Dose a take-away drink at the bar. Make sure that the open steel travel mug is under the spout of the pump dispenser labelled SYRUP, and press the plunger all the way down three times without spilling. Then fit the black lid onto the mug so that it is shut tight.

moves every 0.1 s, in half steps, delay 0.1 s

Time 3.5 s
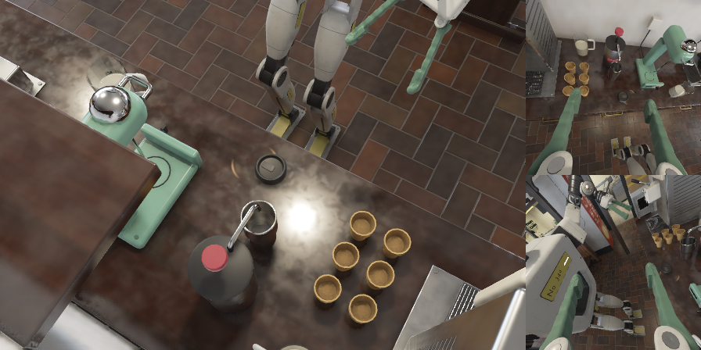C567 R442666453588542476460534415124e353676532 L540689379449575458428489568124e650642428

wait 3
L501500497
L502500495501498502500
L504500494502498504500e505510502
L505500491500496504500e506510504
L506500490500496504500e506512504
L506502490502496504500e505514502
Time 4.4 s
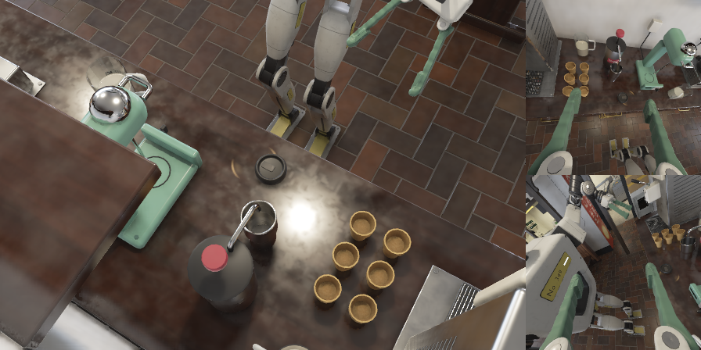C567 R442666453588542476460534415124e353676532 L540688378448574457427487567124e651644428

L505500487501496506500e505518502
L504502485501496506500e508518503
L505500484501496506500e507518501
L505504484504496507500e506522499
L504504485502494508500e504522500
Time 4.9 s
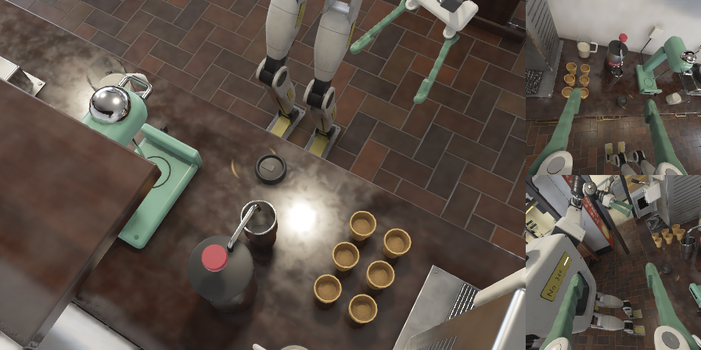C567 R442666453588542476460534415124e353676532 L542689374446571456425482564124e653649429

L503506483502494508500e502522499
L502506481502496508500e506528499
L499506480502496508500e505528496
L497508481504496507500e502528490
L497510481504496507500e500528491
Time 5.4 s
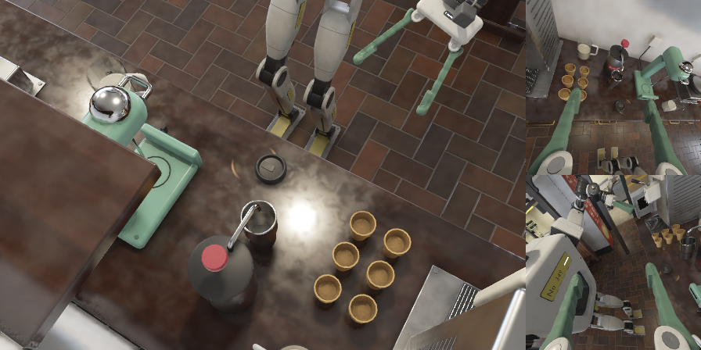C567 R442666453588542476460534415124e353676532 L543690369442568455424475560124e654657428

L493510481504496509500e503530492
L491510482503496510500e496530491
L489510481502498508500
L485512483503498505500
L483512484503498505500
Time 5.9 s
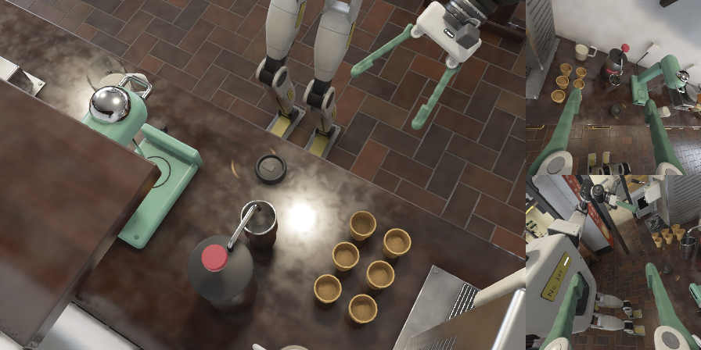C567 R442666453587542476460534415124e353676532 L541693364438564456425467557124e654664426

L478512482503500505500
Re500498500 L476512483503502505500e485524478
L475512485503502505500
L470512484
L469516486502502504500e481514476
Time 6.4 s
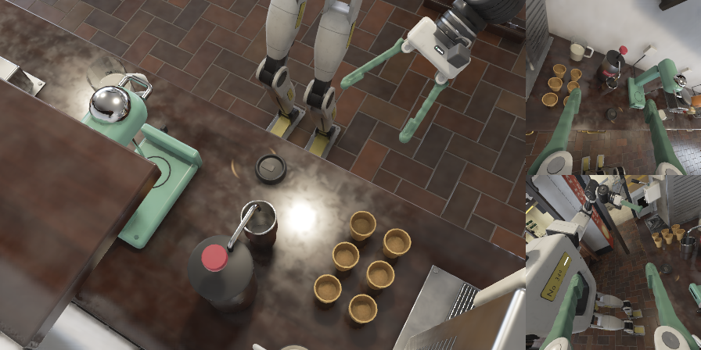C567 R442666453587542476460534415124e353676532 L535696360434562457427462557124e650671419

L471514485e483504479
L471508485498502501500e483502479
L469510491e480504477
L471508490500502500500e477502476
L471508490499504498500e477500476
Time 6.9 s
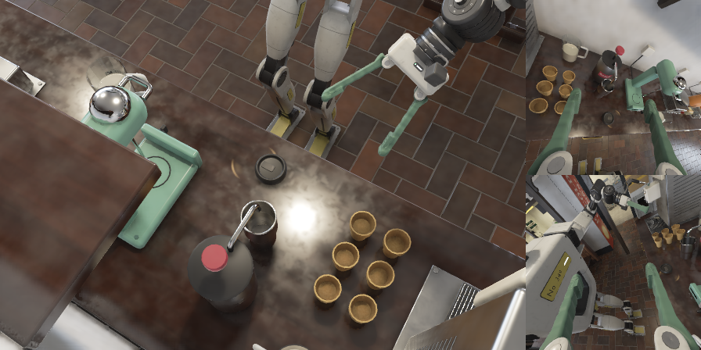C567 R442666453587542476460534415124e353676532 L527699356433562459429461558124e644674412

L472508489e481496480
L472504489497502499500e480494481
L475506490496502497500e480492481
L479506493496502495500e477490480
L480504492496502495500e480490483
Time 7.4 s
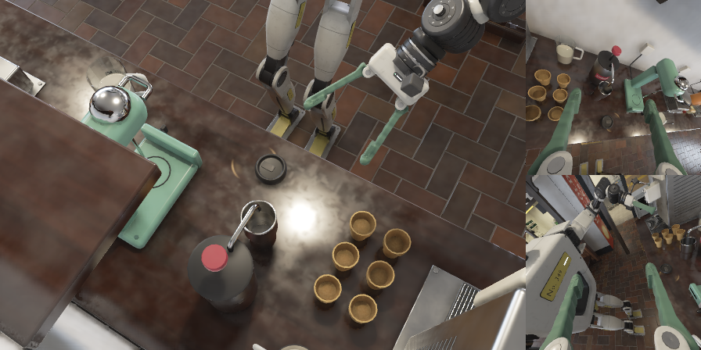C567 R442666453587542476460534415124e353676532 L519702353433562460430463560124e638672406

L480502492498502496500e481488485
L482504491498502496500e482486486
L485502492496502495500e486484489
L489502492496500495500e486488489
L489500492496500495500e486490489
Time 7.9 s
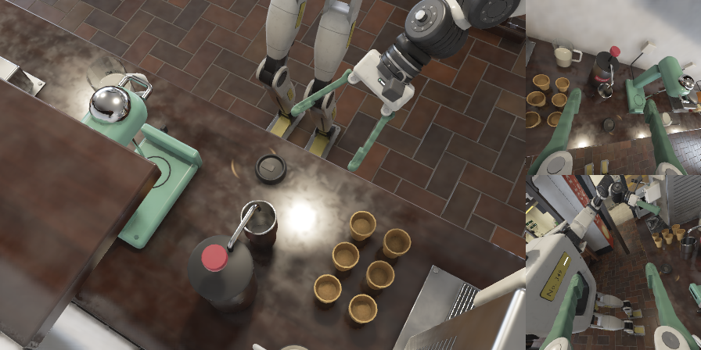C567 R442666453588542476460534415124e353676532 L514703351435564459429468563124e633669402

L490502494e487490491
L492500493498500496500e490486494
L495502494496500497500
L496500495496500497500
L496502497
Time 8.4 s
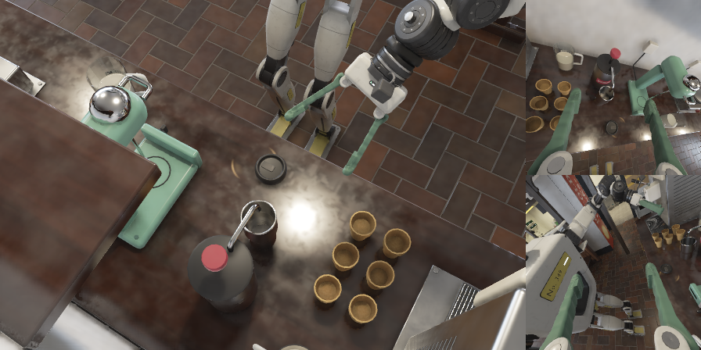C567 R442666453588542476460534415124e353676532 L512702348437565458428472564124e630666400

hold
L499500498
hold
hold
L491502495499500498460
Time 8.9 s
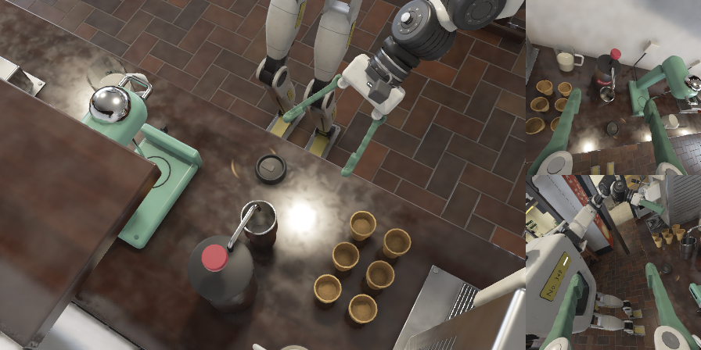C567 R442666453588542476460534415124e353676532 L511703348437565457428473564124e629666399

L480506486501500497460
L462510472500498496460e455486473
L446514462502498495460
L430518452501496493460
L422524445501494488460
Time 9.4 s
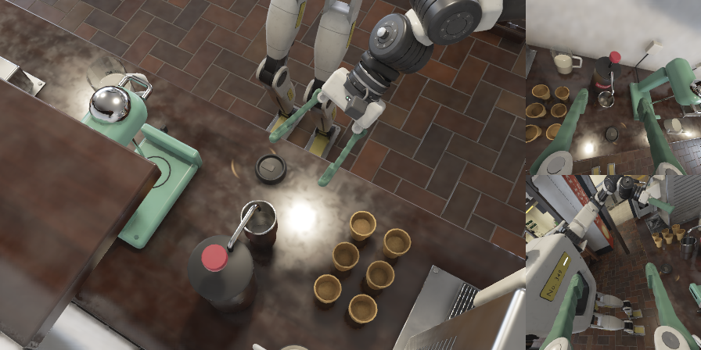C567 R443666453587542476460534415124e353676532 L502705341440568457427475563092e620664393

L417522440499494485460
L417522440498492483460
L419522439497490479460e364472473
L422522440494488478460e361470484
L431518445490490480472
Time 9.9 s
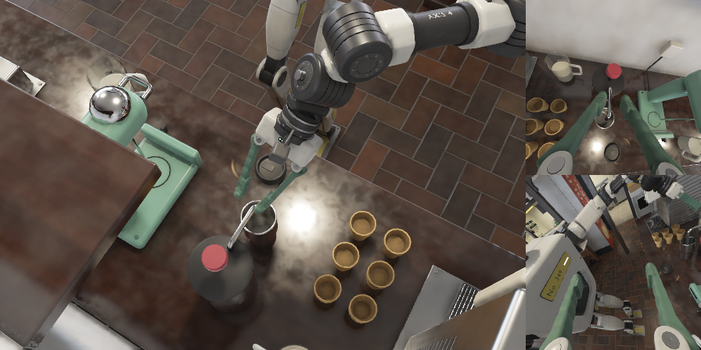C567 R443666453587542476460534415124e353676532 L480712324454576454420487558020e588660382

L443514452488492486500
L461510466490494489500
L479508479493496495500
L490502489496498497500
hold
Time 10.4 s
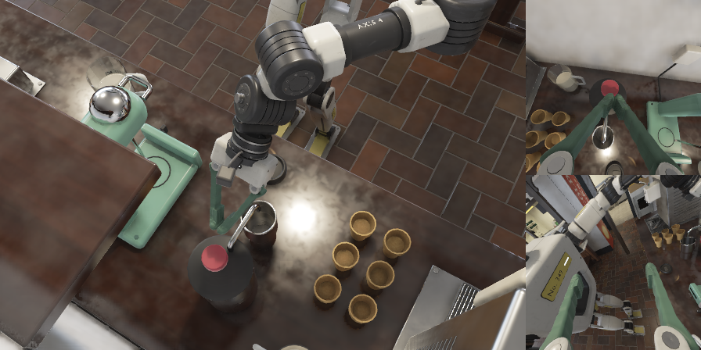C567 R442666453587542476460534415124e353676531 L468715315465578447416499554000e563656382

hold
hold
L497506490
L491510478
L484518463
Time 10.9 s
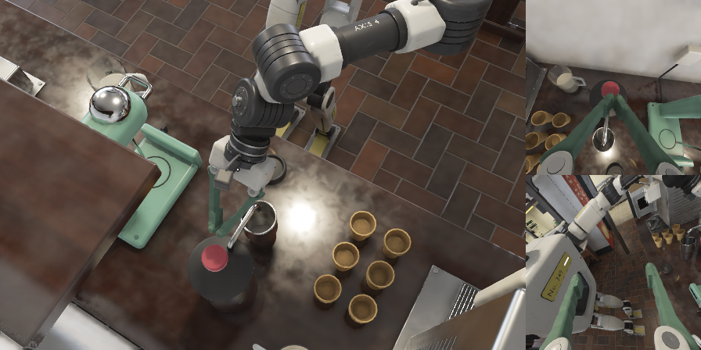C567 R443666453587542476460534415124e353676531 L468716313466578447416500554000e562657382

L481522452
L484528459
L489532474
L496534487
L498534496
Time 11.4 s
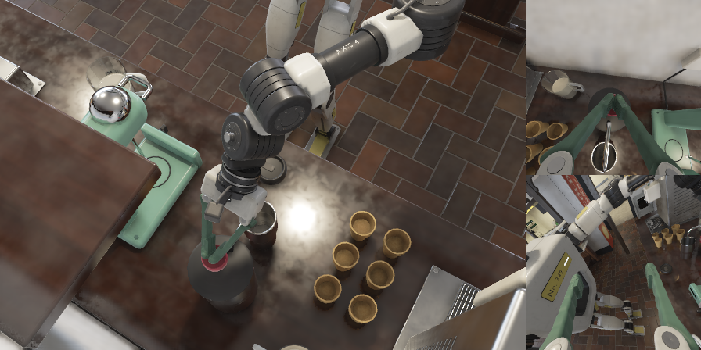C567 R442666453588542476460534415124e353676531 L464723303466578447416500554000e553660383

L500536500
L500540500
L500538500500500500500
L500532500
L500524500
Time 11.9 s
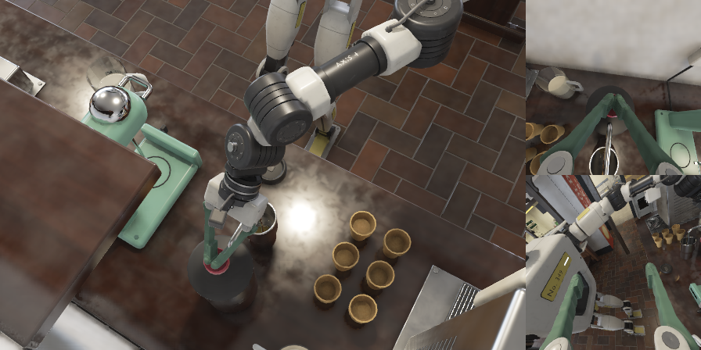C567 R443666454587542476460534415124e353676531 L464730303465576446416500554000e554665382

hold
hold
hold
hold
hold
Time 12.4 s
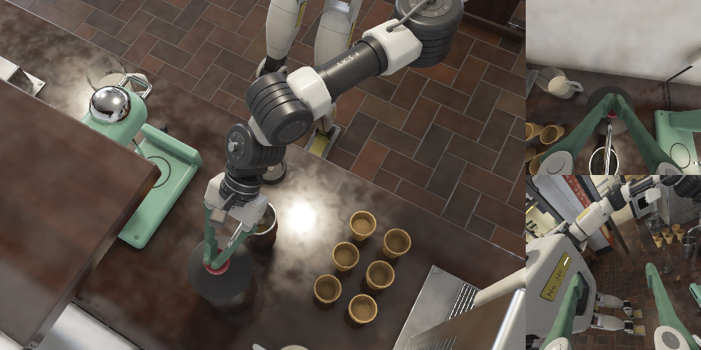C567 R443666454588542476460534415124e353676532 L464730303465576446416500554000e554666382

hold
L500514500
L500500500
L500482500
L500464500
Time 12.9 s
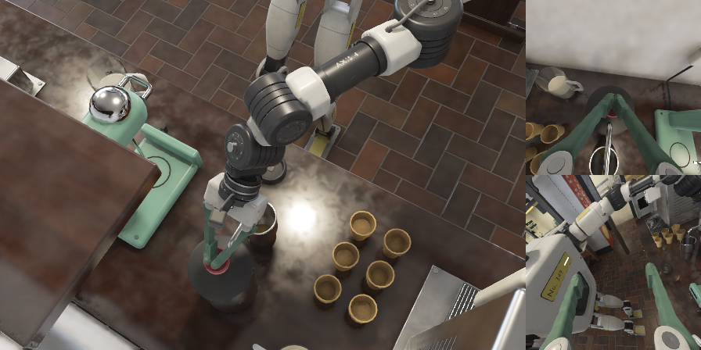C567 R442666453588542476460534415124e353677531 L464729303466577447416500554000e554665382

L500466500
L500478500
L500500500
L499516498
L500532500
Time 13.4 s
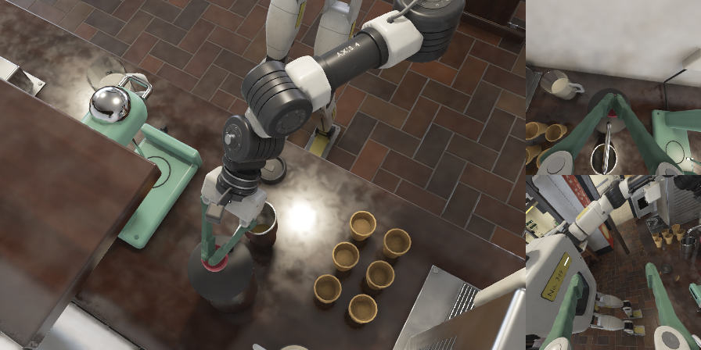C567 R442666453587542476460534415124e353676531 L464724303466577447416500554000e553662383

L500538500
L500540500
L500534500
L500524500
L500516500
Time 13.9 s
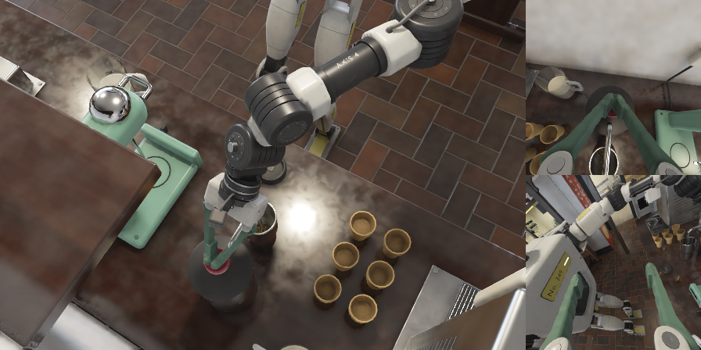C567 R443666454587542476460534415124e353676531 L464730303465577446416500554000e554666382

L500506500
L500494500
L500476500
L500466500
L500472500
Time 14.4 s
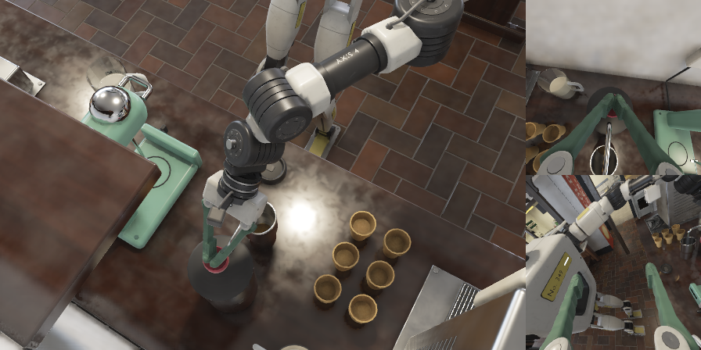C567 R442666453588542476460534415124e353676531 L464726303466577447416500554000e553664382

L500484500
L500502500
L500516500
L500532500
L500538500
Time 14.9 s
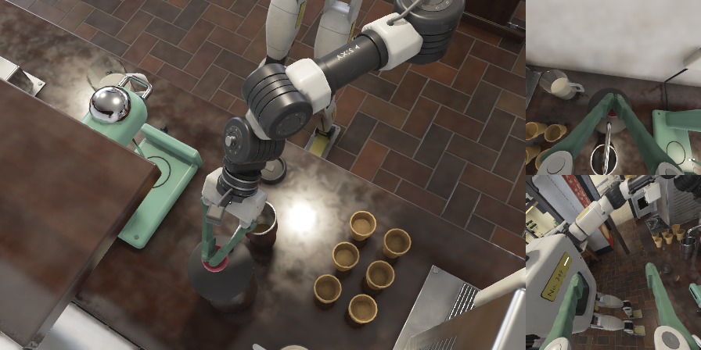C567 R443666453587542476460534415124e353676531 L464725303466577446416500554000e553663383

L500538500
L500534500
L500524500
hold
hold
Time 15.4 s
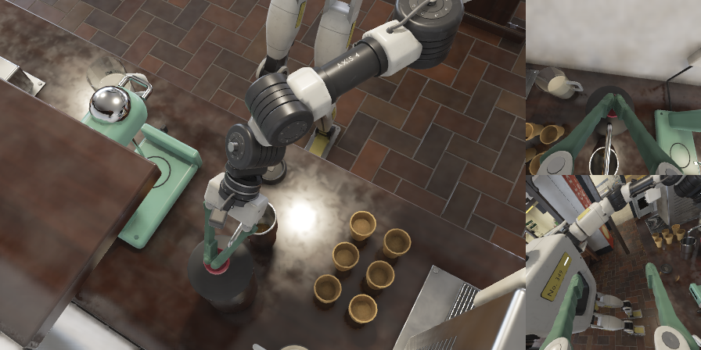C567 R443666454587542476460534415124e353676531 L464730303465577446416500554000e554666382

hold
hold
hold
hold
hold
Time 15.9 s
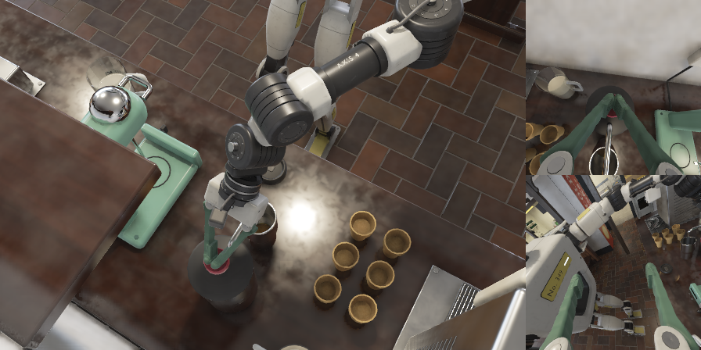C567 R443666454587542476460534415124e353676531 L464730303465577446416500554000e554666382

L500506500
L500492500
L500464500
L503442505500500500540e498460505
L519446529502500499540
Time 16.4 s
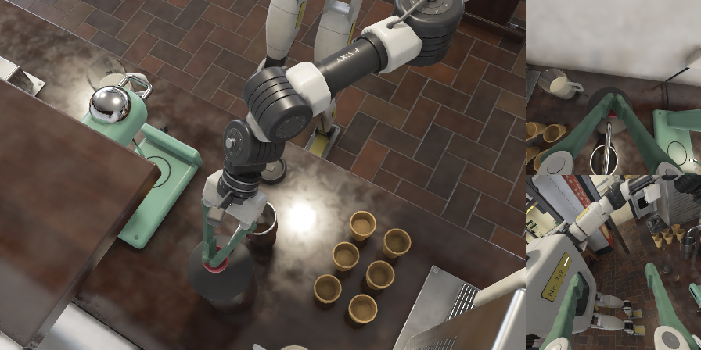C567 R442666453588542476460534415124e353676531 L464725303466577447416500554000e554664382

L534460557504500498540
L550490576505498497540
L554506583504498498540
L556522586505500496540
L553530585506500495540
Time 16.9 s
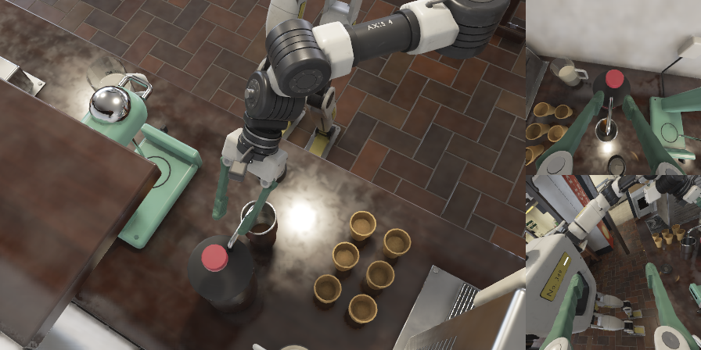C567 R443666453588542476460534415124e353676532 L475719321467579448415500553045e568658381

L546548575505500497540
L540568563505500497540
L528588544504500498531e528536498
L517596525
L510594515
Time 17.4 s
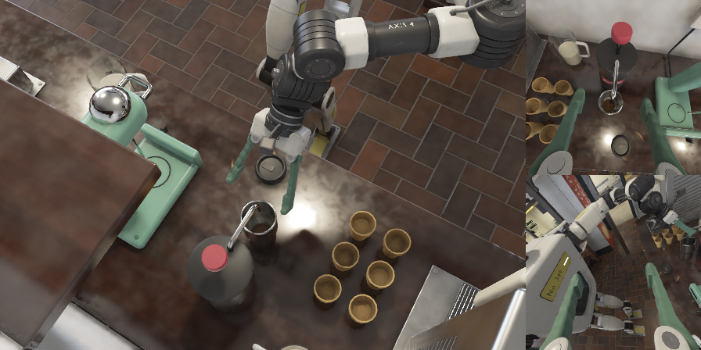C567 R443666453588542476460534415124e353676532 L485736338469581450415500553112e580665381

L505578511502500499500
L504554507
L502532504
L503514501
hold
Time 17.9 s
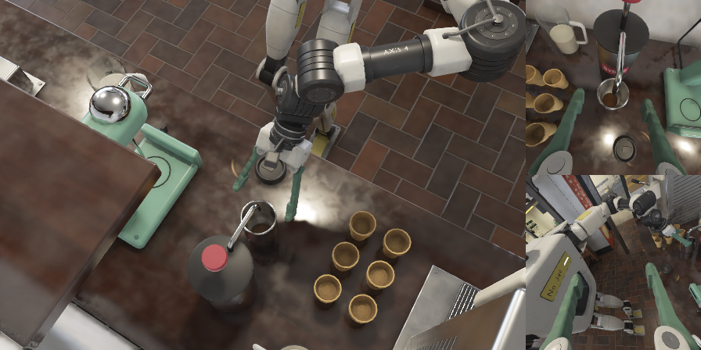C567 R443666453587542476460534415124e353676532 L486752340469581450415500553112e582675381

L501502502
hold
hold
hold
L498508496
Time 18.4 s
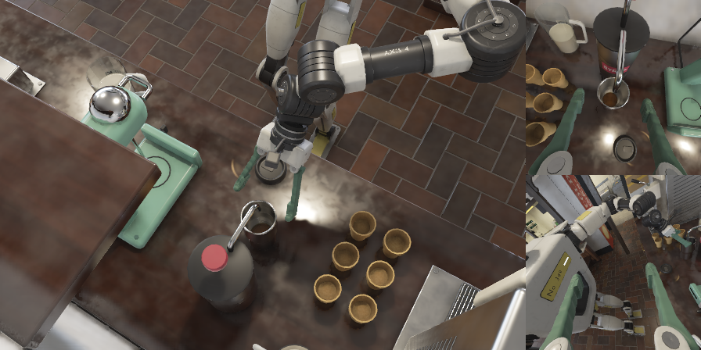C567 R442666453588542476460534415124e353676532 L486752340469581451415500553112e582675381

L496518493
L493532490
L491542487
L490550485
L488548484
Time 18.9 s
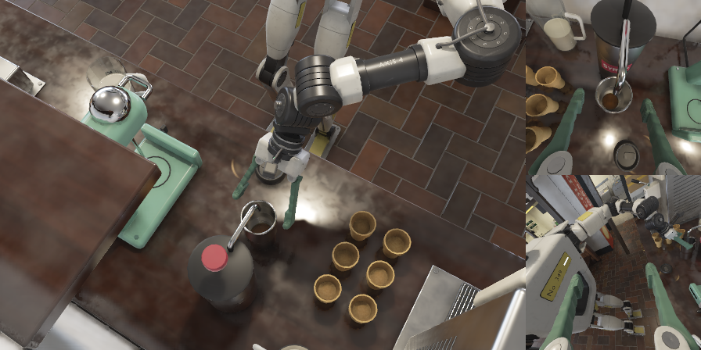C567 R442666453587542476460534415124e353676532 L485760338469581451415500553112e580679381

L488544484e485518501
L490538485
L492530488
L494520492
hold
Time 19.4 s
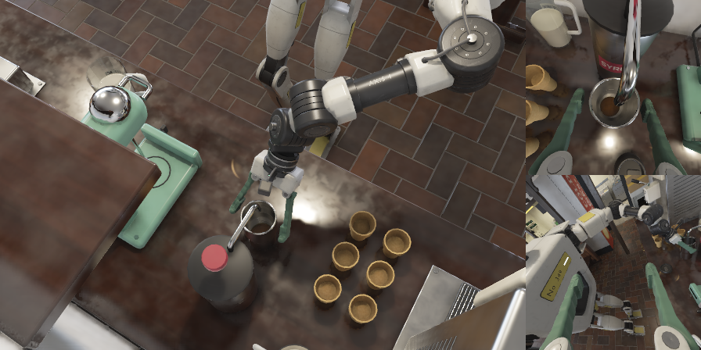C567 R442666453587542476460534415124e353676532 L482770334469581451415500553112e577684381

L500502500
hold
L500500500500500500460
L500500500500500500460
L500500500500500500460
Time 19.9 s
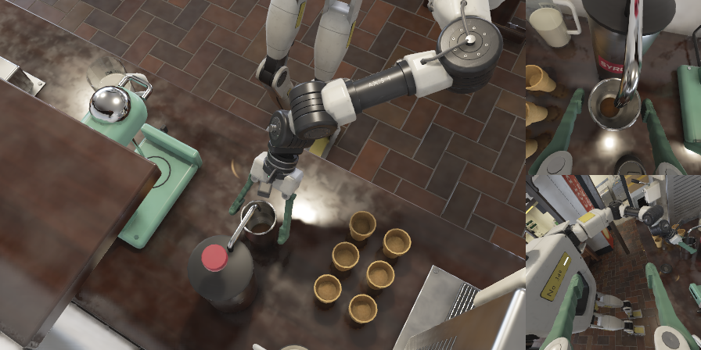C567 R442666453588542476460534415124e353676532 L482771333469581451415500553112e576685381

L500500500500500500460
L500500500500500500465
hold
hold
hold
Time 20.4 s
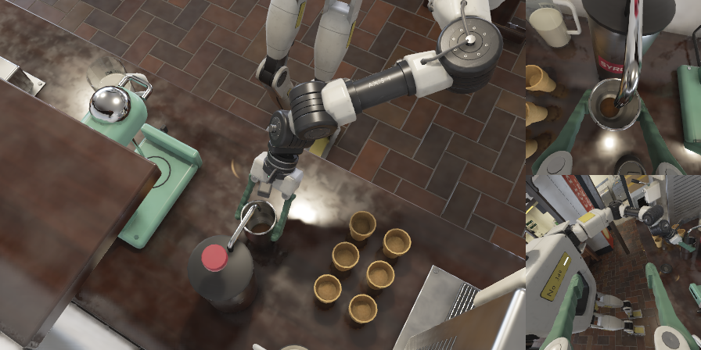C567 R443666453588542476460534415124e353676532 L482771333469581451415500553078e576685381

hold
hold
L497492504
L494486510500502500500
L486484522500504500500
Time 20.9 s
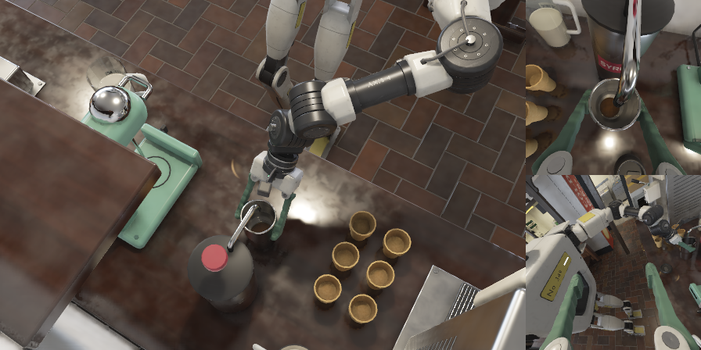C567 R442666453588542476460534415124e353676532 L481770334469581451415500553078e576685381

L480488537500506500500
L473492549500510500500
L467496556500512500500
L468498553500510500500
L475500544500508500500
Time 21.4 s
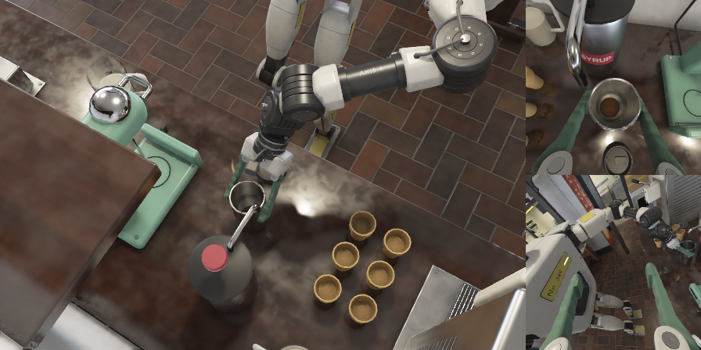C567 R443666453588542476460534415124e353676532 L474768345465581453420500560078e574684381

L484504530502508499500
L488508521
L492510515
L495512509
L497508504
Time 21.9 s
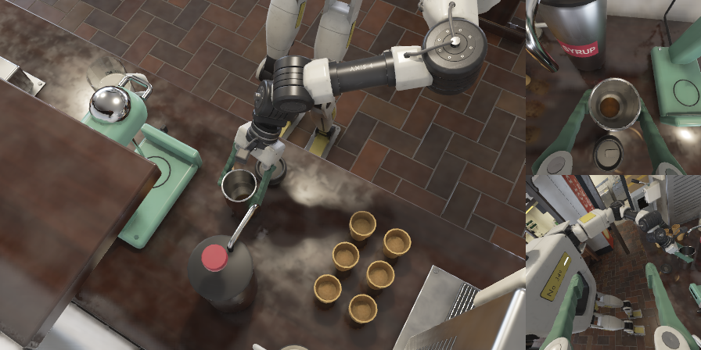C567 R443666453587542476460534415124e353676532 L470770352463582455423500563078e570685381

hold
hold
hold
hold
hold
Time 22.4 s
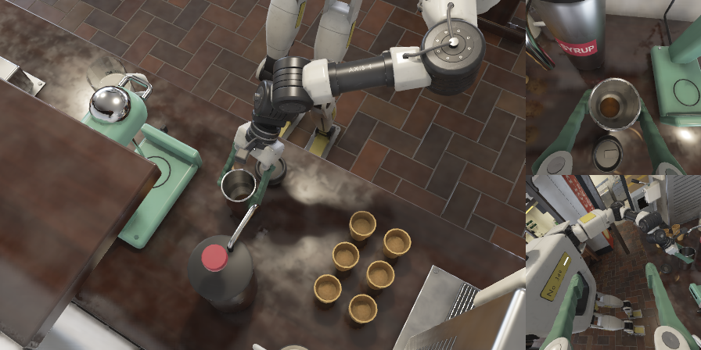C567 R443666453588542476460534415124e353676532 L470771352463581455423500563078e570686381

hold
L500502500500500500534
hold
hold
hold
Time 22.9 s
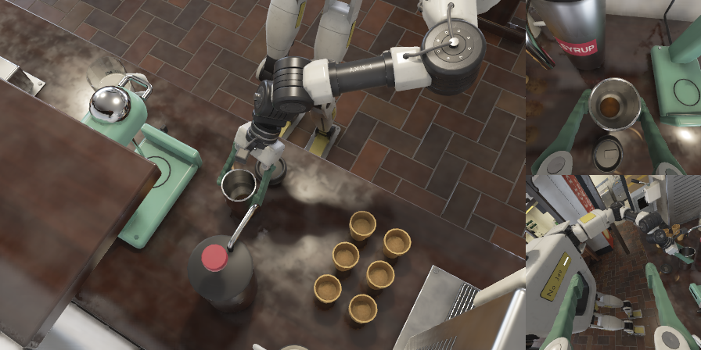C567 R443666453588542476460534415124e353676532 L470771352463581455423500563089e570686381

L500500500
hold
hold
L505498506
L513498514
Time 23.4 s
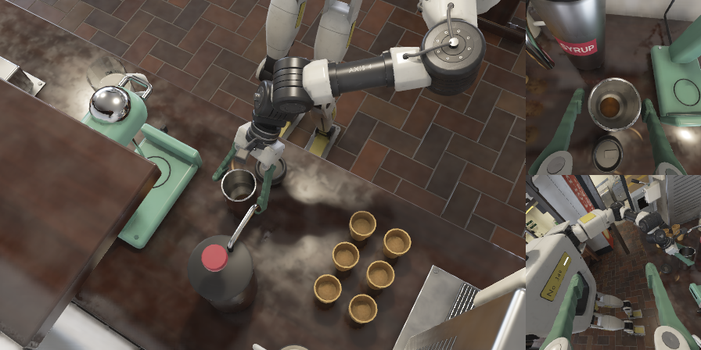C567 R442666453588542476460534415124e353676532 L470771353463581455423500563112e570686381

L525494528e520490499
L535492545e528490498
L548494561e533494499
L558502574503502496500
L556506577503502496500
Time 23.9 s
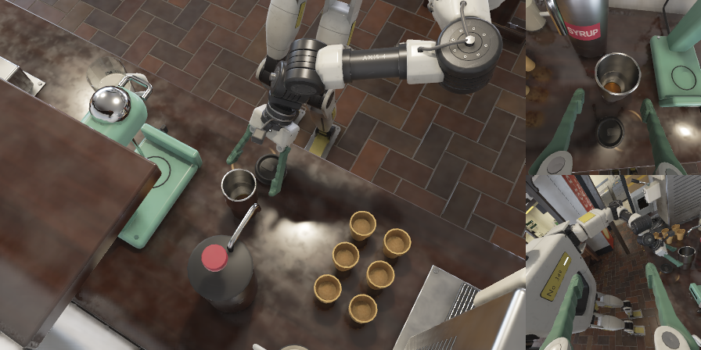C567 R442666453588542476460534415124e353676532 L480770365463581455423500564112e576685381

L553520581505502496500
L538536564506502495500
L521546539505502496500
L506544517
L498530501
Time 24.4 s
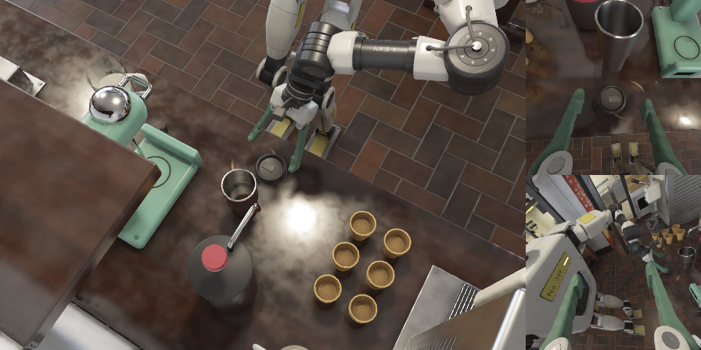C567 R442666453588542476460534415124e353676532 L490778381465584459424500565112e581689382

L496514497
hold
L500500500
hold
hold
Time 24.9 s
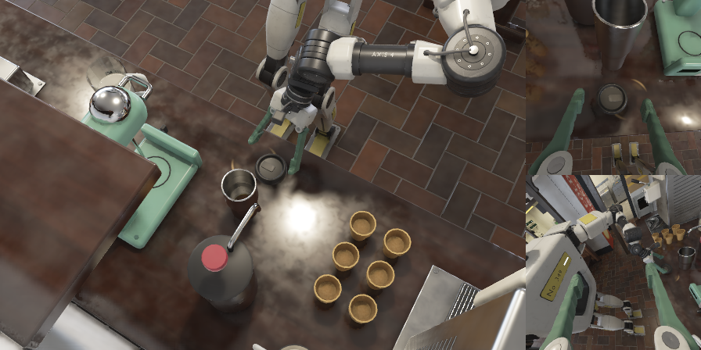C567 R442666453587542476460534415124e353676532 L489781380465584459424500565112e581692383

L498508496e497498499
L495518494
L491532491
L489544487
L492546488
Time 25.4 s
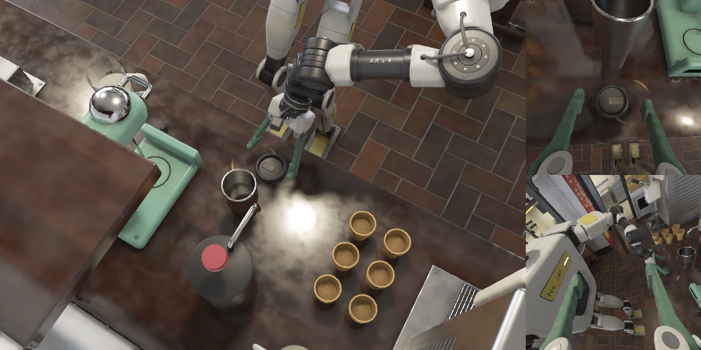C567 R442666453587542476460534415124e353676532 L488786379465584459424500565112e581693383

L493538490
L497530495
L498522496
L500512500
hold
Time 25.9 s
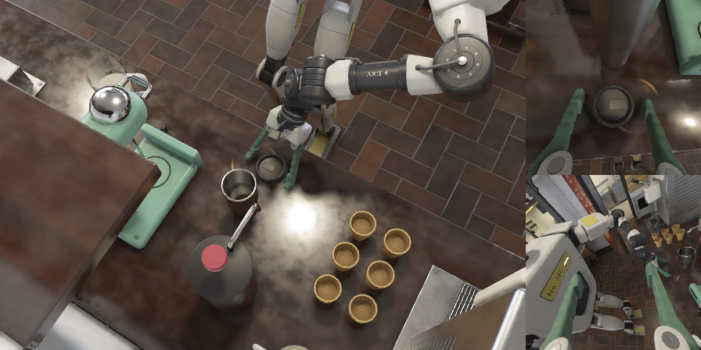C567 R442666453587542476460534415124e353676532 L487795377465584459424500565112e580699384

hold
L500500500500500500460
L500500500500500500460
L500500500500500500460
L500500500500500500460
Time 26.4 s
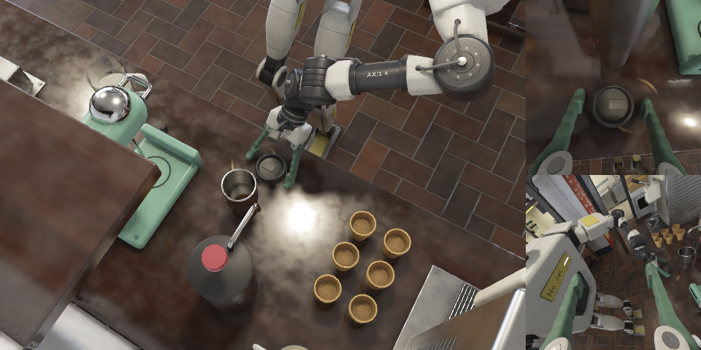C567 R442666453588542476460534415124e353676532 L487795377465584459424500565106e580699384

L500500500500500500464
hold
hold
hold
hold
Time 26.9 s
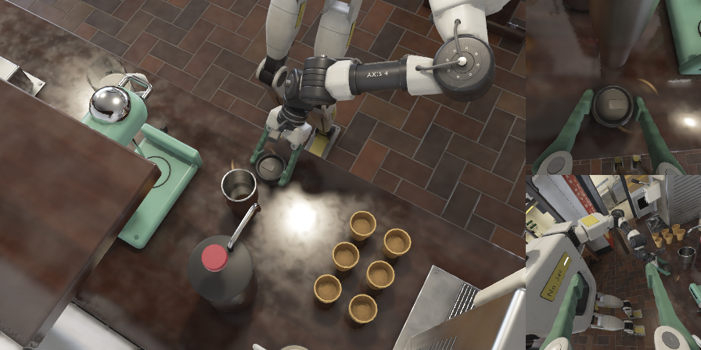C567 R442666453588542476460534415124e353676532 L487795377465584459424500565079e580699384

hold
L500488500
L500472500
L501448497504500498500
L500428500505498496500e485450487
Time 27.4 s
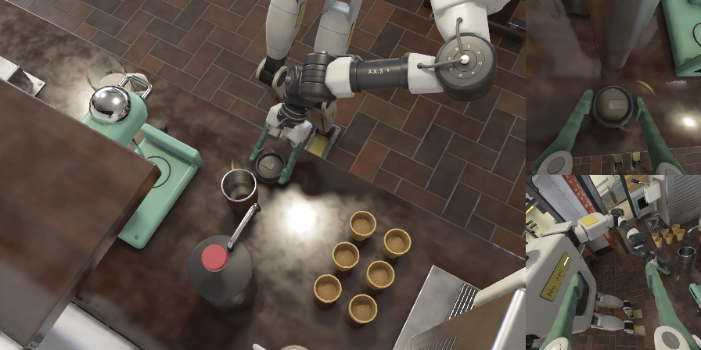C567 R442666453588542476460534415124e353676532 L487791377465584459424500565079e581698384

L500408500508498494500e475432485
L500398500509498491500e471424485
L498394496510498488500e470420488
L493394490508498489500e468418493
L480410468507498492500e468408498
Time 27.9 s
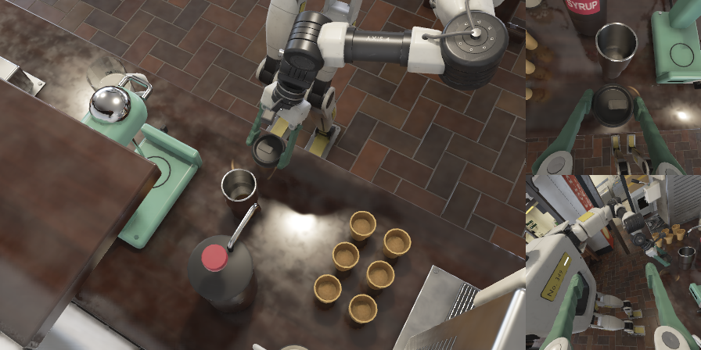C567 R442666453588542476460534415124e353676531 L486764376470589465424500564079e577681381

L465432446506498495500e463408502
L454458433505498496500e464440504
L457484434e468480502
L468498449e479500502
L481500469e489502501
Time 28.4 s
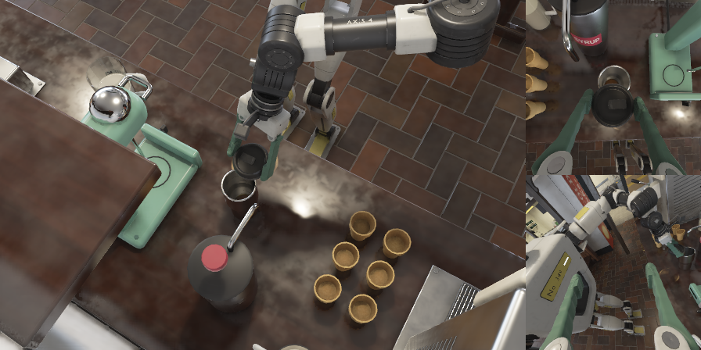C567 R442666453588542476460534415124e353676532 L477752361475592469423500563079e567664381

L491494487
hold
L500500500
hold
hold
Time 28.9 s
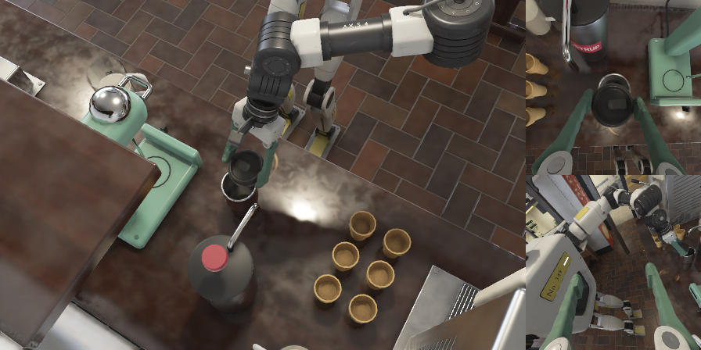C567 R442666453588542476460534415124e353676532 L475752358474591468422500563079e565664381

hold
hold
L494500496
L488504488
L479508479
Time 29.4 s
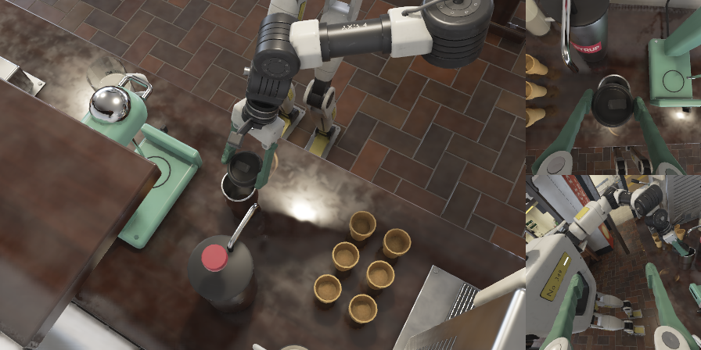C567 R443666453587542476460534415124e353676532 L475752358474591468423500563079e565664381

L477510476499500503500
L481510480
L490512489
L496514495
L497514499
